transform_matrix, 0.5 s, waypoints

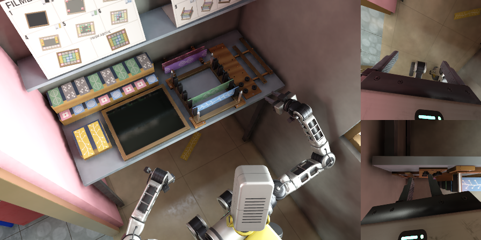R 393 -521 870, 84 -12 -53, 3 98 -19, 36. L 403 167 680, 0 0 -100, 0 -100 0, 110. Base. Camera 82 287 2049, 37 -28 -89, -62 -79 -1
right matrix: -0.539 0.026 0.842 0.393 -0.144 0.982 -0.122 -0.521 -0.830 -0.187 -0.526 0.870; gripper: 0.036
left matrix: 1.000 0.001 0.000 0.403 0.001 -1.000 -0.001 0.167 0.000 0.001 -1.000 0.680; gripper: 0.110
base: 0.000 0.000 0.000

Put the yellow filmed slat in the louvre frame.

right matrix: -0.388 0.149 0.910 0.448 0.055 0.989 -0.139 -0.580 -0.920 -0.004 -0.392 0.869
left matrix: 1.000 0.001 0.000 0.403 0.001 -1.000 0.000 0.167 0.000 0.000 -1.000 0.680
